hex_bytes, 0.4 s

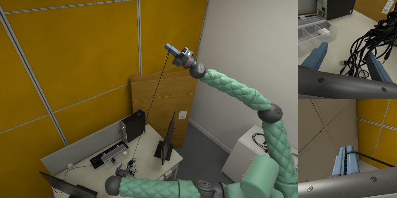R 99 331 849, -80 -54 26, -34 77 54, 2. L -224 1578 881, 27 29 92, 96 -2 -28, 77. Camera 1702, 0 63 78, 100 -1 0

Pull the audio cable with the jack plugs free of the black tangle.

83A79C7D6800800800FFF8008008008008008004DA
